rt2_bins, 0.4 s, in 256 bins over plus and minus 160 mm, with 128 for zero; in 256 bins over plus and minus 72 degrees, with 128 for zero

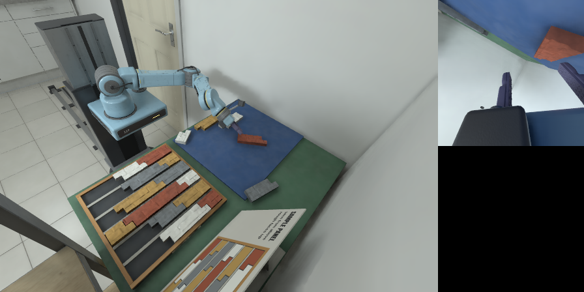R 671 260 100, 86 16 -49, -46 68 -58, 72. Camera 1012 -289 700, -43 52 -74, 72 69 7

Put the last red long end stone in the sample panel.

0 108 145 134 92 147 172 0
